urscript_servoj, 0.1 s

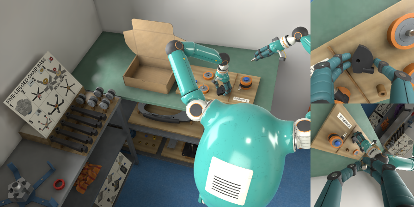R joints 123 51 -54 90 124 -72 -68, 477 80 289, -16 72 -68, -72 39 58, 1, tips 0 -10 145, 12 9 147, -12 8 147. L joints -17 139 39 120 -66 58 120, 421 250 37, -1 0 -100, 41 91 0, 54, tips 0 36 146, 12 -35 147, -12 -35 147. Torso joints 340. Base. Camera -856 -173 1431, 55 39 -74, 46 -88 -12
servoj([2.1387, 0.8833, -0.9451, 1.5775, 2.1611, -1.2622, -1.1926]) # right
rq_move(253) # right
set_thumb([0.000, -0.010, 0.145]) # right
set_index([0.012, 0.009, 0.147]) # right
set_middle([-0.012, 0.008, 0.147]) # right
servoj([-0.2885, 2.4296, 0.6884, 2.0964, -1.1512, 1.0129, 2.0858]) # left
rq_move(147) # left
set_thumb([0.000, 0.036, 0.146]) # left
set_index([0.012, -0.035, 0.147]) # left
set_middle([-0.012, -0.035, 0.147]) # left
set_torso([0.340])
set_base([0.000, 0.000, 0.0000])

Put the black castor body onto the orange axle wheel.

rq_move(255) # right
set_thumb([0.000, -0.006, 0.144]) # right
set_index([0.012, 0.006, 0.146]) # right
set_middle([-0.012, 0.005, 0.145]) # right
rq_move(165) # left
set_thumb([0.000, 0.031, 0.146]) # left
set_index([0.012, -0.030, 0.147]) # left
set_middle([-0.012, -0.030, 0.147]) # left
set_base([0.000, 0.000, 0.0005])
